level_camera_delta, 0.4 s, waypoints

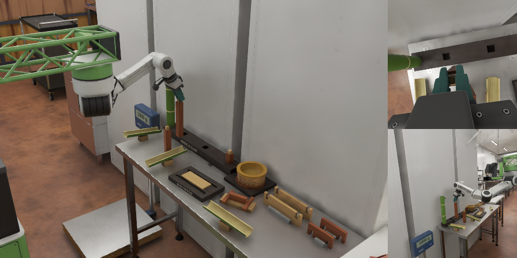R -63 775 1908, 35 90 26, 60 0 -80, 15. Camera 1048, 0 45 90, 100 -1 0

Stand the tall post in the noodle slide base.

R524516560501500500491
